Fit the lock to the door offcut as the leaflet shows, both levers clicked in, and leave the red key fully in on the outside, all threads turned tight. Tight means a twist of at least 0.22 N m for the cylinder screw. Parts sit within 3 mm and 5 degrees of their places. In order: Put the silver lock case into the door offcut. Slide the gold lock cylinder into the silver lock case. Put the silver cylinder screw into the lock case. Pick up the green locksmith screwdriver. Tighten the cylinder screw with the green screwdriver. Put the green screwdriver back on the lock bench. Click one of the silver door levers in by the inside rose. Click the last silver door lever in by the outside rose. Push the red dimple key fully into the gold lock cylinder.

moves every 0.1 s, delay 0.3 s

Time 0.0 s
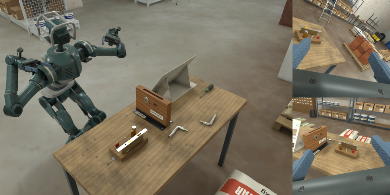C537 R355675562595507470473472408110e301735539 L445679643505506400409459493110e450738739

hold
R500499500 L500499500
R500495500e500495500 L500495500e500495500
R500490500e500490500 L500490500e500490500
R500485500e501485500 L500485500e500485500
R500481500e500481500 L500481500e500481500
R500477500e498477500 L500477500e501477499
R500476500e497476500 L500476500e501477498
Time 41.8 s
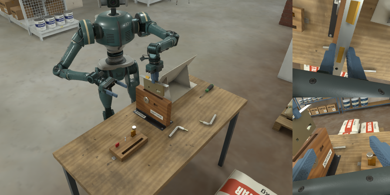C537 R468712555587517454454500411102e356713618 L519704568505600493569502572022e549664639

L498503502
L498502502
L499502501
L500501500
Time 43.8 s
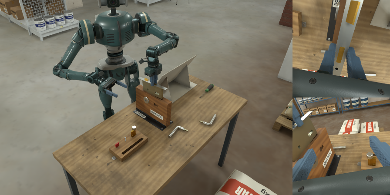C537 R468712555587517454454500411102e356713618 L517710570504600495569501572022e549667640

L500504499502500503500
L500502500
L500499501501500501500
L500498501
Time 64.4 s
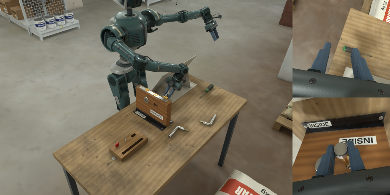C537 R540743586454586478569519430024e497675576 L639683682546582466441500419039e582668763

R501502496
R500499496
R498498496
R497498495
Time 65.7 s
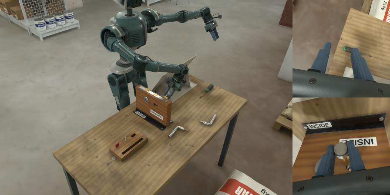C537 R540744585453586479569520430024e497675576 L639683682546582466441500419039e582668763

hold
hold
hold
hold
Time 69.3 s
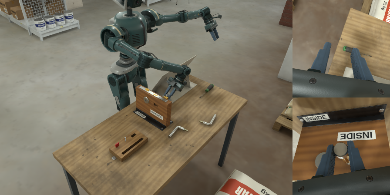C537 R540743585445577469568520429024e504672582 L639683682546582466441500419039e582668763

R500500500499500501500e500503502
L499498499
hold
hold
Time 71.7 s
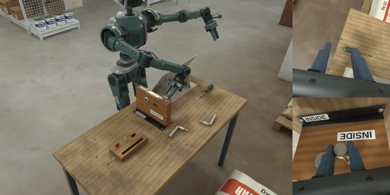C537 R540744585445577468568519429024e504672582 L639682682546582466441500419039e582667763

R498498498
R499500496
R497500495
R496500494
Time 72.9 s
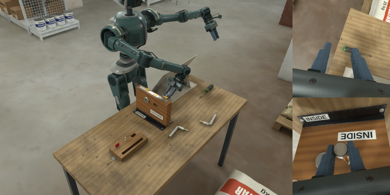C537 R540743585445577469568520429024e504672582 L639682682546582466441500419039e582668763

hold
hold
hold
R500499501
hold
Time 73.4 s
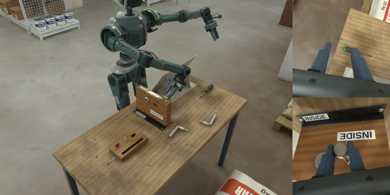C537 R540744585444577468568520429024e505672583 L639682682546582466441500419039e582668763

R500499499
hold
R499500498
hold
R499500500
hold
R498500500
R498499500
R499498500
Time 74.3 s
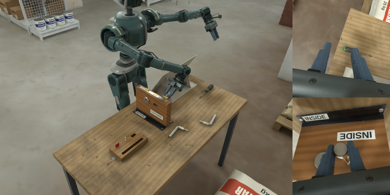C537 R540744585445577468568520429024e504672583 L639683682546582466441500419039e582668763

hold
R500498498
R501498498
R501499497
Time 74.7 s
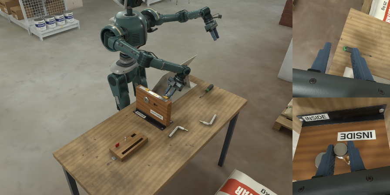C537 R540743585445577468568520430024e504672582 L639683682546582466441500419039e582668763

R501501498
R500502499
R499502500
R498501501
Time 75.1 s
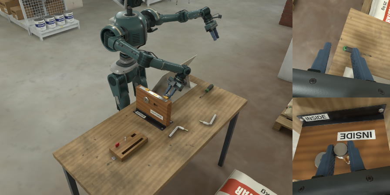C537 R540743585444577468568520429024e504672583 L639682682546582466441500419039e582667763

R497501502
R497500502
R498498501
R499497500
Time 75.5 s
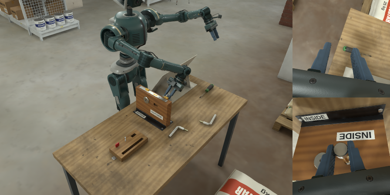C537 R540744585445576467568519430024e505672583 L639683682546582466441500419039e582667763

R500496499
R501498499
R502500499
hold
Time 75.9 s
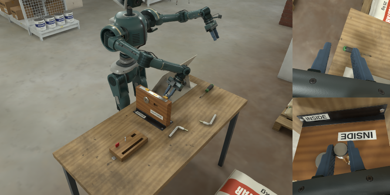C537 R540743585445577468568520430024e504672582 L639683682546582466441500419039e582668763

hold
hold
R499499500500500500500
R498500498
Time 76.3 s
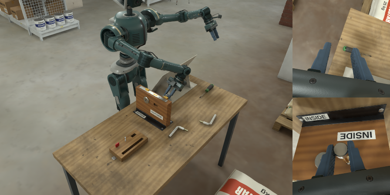C537 R540744585444577468568520429024e504672583 L639682682546582466441500419039e582667763

R497500496
R495500495500500500500
R500500500
hold
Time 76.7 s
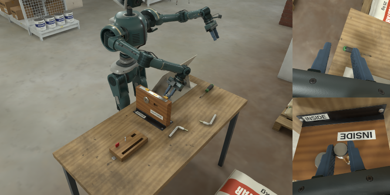C537 R540743585445577468568520429024e504672582 L639683682546582466441500419039e582667763

hold
hold
hold
hold
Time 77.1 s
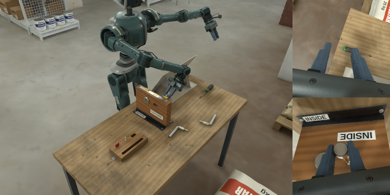C537 R540744585445577468568520430024e504672582 L639682682546582466441500419039e582668763

hold
R500499499
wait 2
R499499500
R498499500
R498499500
R498500500
R498501500
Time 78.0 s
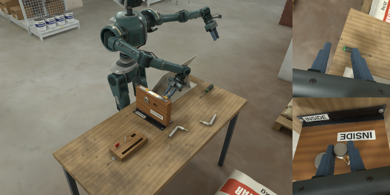C537 R540744585445577468568520430024e504672582 L639683682546582466441500419039e582668763

R499502499
R500501498
R500500498
R500499498
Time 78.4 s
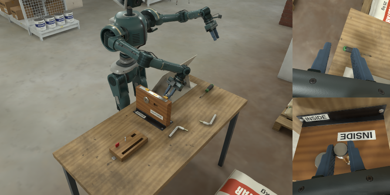C537 R540744585445577468568519430024e504672582 L639683682546582466441500419039e582667763

R500498498
R499498499
R498498500
R497499501
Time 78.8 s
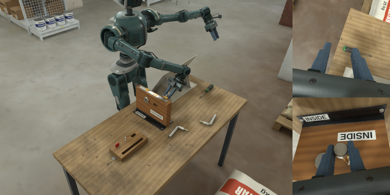C537 R540744585445577468568520429024e504672582 L639683682546582466441500419039e582668763

R497501500
R498502499
hold
R499500497
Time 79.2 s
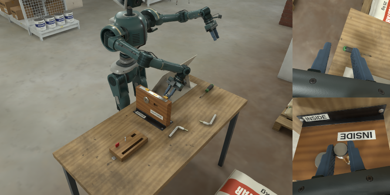C537 R540743585445577468568519430024e504672582 L639683682546582466441500419039e582667763

R498500495
R496500493
R500500500
R500500500
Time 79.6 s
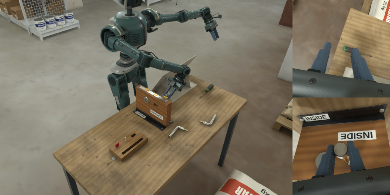C537 R540744585445577468568520429024e504672582 L639683682546582466441500419039e582668763

hold
hold
hold
hold
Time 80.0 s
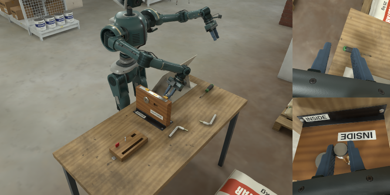C537 R540744585445577468568520429024e504672582 L638682682546582466441500419039e582668763

L493499491500504500500
L486497481501509500500
L479492471502514499500
L474487465502518498500
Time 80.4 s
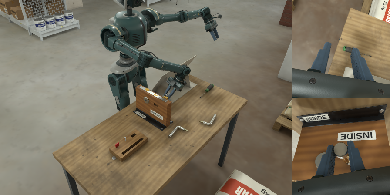C537 R540744585445577468568520429024e504672582 L637682681546582465439500420039e583668762

L470481459503523498500
L469477457503525497500
L468476457502527497500
L468478459501527498500
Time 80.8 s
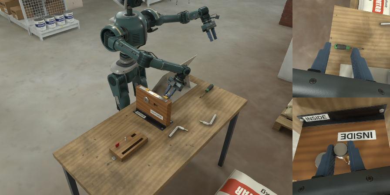C537 R540744585445577468568520429024e504672582 L627677666537582457421504439039e587667754

L467483458501527499500
L465489456500526500500
L462498455499525502500
L460506455498523503500
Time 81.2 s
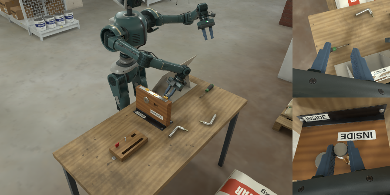C537 R540744585445577468568520430024e504672582 L612668648521583448403509476039e591664738

L460514455498519503500
L461518457499516503500
L461519457499514503500
L463518457500511503500
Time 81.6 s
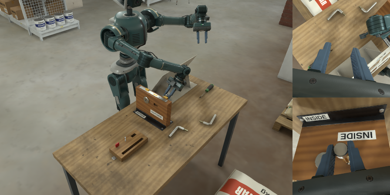C537 R540744585445577468568520429024e504672582 L595670628499582443401505509039e592666723

L463517457500510502500
L462515457500510502500
L463512457500510501500
L466508458500509500500
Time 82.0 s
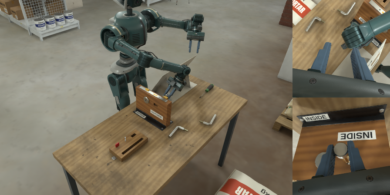C537 R540744585445577468568520430024e504672582 L579678609485582445404501528039e589669706

L471504465500507500500
L478502474500505500500
L486500484499503500500
L492500490499502500500
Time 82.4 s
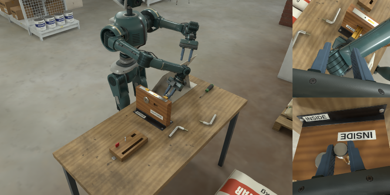C537 R540744585445577468568520430024e504672582 L564682592477582448409500540039e582668689

hold
L499500499
hold
hold
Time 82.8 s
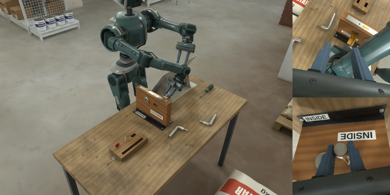C537 R540744585445577468568520430024e504672582 L559682586475582448410500544039e579667684

R501499499501497504500
R501499499501495507500
R501500500501496506500e507499509
hold
hold
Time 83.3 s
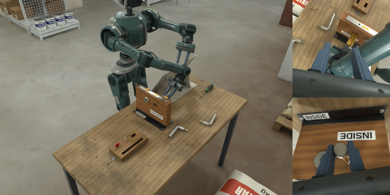C537 R540744585442575467570524432024e506673584 L559682587475582448410500544039e579667684

hold
hold
R500499499
hold
R499500499
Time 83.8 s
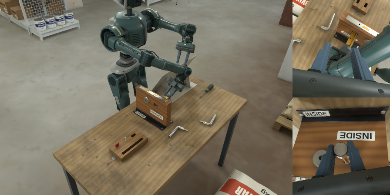C537 R540744585441574467570526434024e507672585 L560682587475582448410500544039e579667684

hold
R499500500
R499500500
R498499500
hold
R499498500
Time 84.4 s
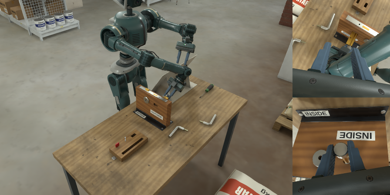C537 R540744584441574467570526433024e506672585 L560682587475582448410500544039e579667684

R500497499
hold
R501498498
R501499498
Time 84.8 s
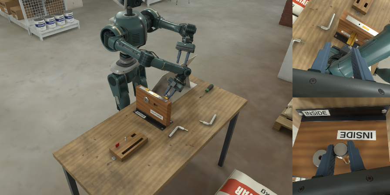C537 R539744584441574467570526433024e506672584 L560682587475582448410500544039e579667684

R501500498
R500501499
R499502499
R498502500
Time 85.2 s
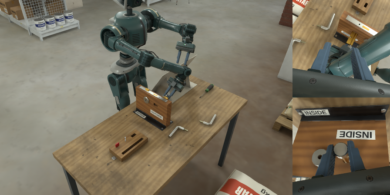C537 R540743584441574467570526433024e506672584 L559682587475582448410500544039e579667684

R498501501
R498499502
R498498502
R499496500
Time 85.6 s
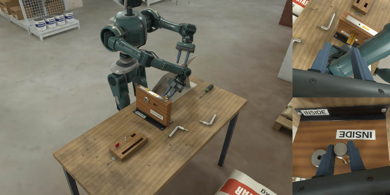C537 R539744584441573466570526433024e506672584 L560682587475582448410500544039e579667684

R500496499
R501496498
R502497497
R502499497
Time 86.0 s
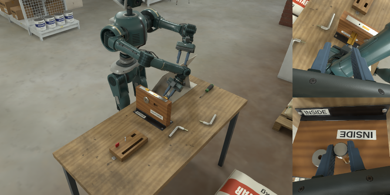C537 R539743584442574467570526434024e505671583 L560682586475582448410500544039e579667684

R502502498
R501503499
R500503500
R499501500
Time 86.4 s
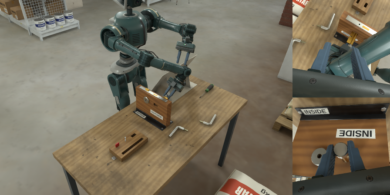C537 R539743583441574467570526433024e506672584 L559682587475582448410500544039e579667684

R498499501
hold
hold
hold
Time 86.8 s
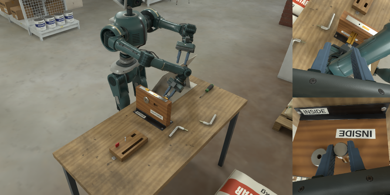C537 R539744583441573466570526433024e505672584 L560682587475582448410500544039e579667684

hold
R499499498
R497499497
R496499496
R496499496
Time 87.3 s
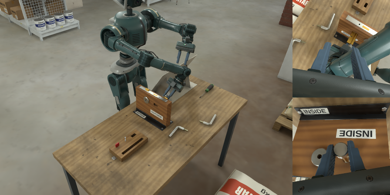C537 R539743583441574467570526434024e505672583 L560682587475582448410500544039e579667684

R496499496
R495500495
R500499500500500500500
R500500500499500501500
